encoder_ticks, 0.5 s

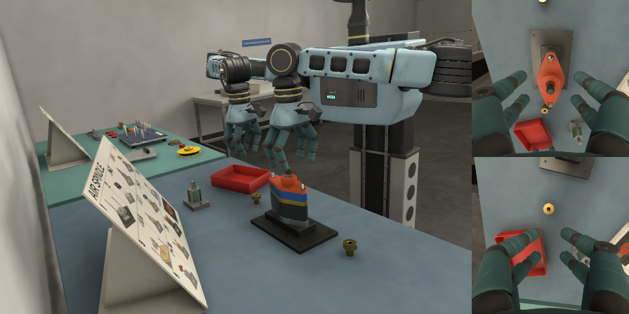R joints 104 39 -97 107 101 -88 62, 443 -119 1026, 0 0 -100, 100 8 0, 26, tips 18 -21 132, 19 21 131, -19 21 131, -19 -21 131. L joints 94 31 -83 94 -86 100 56, 481 98 1048, 0 1 -100, 99 -13 -1, 59, tips 18 38 131, 19 -38 131, -19 -38 131, -19 38 131. Torso joints 712. Base. Camera 1025 597 1297, -58 -76 -30, -77 63 -11
3230,2492,941,3263,3194,1042,2757,26,18,-21,132,19,21,131,-19,21,131,-19,-21,131,3115,2397,1107,3113,1066,3180,2686,59,18,38,131,19,-38,131,-19,-38,131,-19,38,131,712,0,0,2048

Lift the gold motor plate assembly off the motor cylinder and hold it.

3238,2496,940,3263,3201,1039,2888,26,18,-21,132,19,21,132,-19,21,131,-19,-21,131,3114,2362,1107,3098,1065,3174,2706,59,18,38,131,19,-38,131,-19,-38,131,-19,38,131,712,0,0,2048
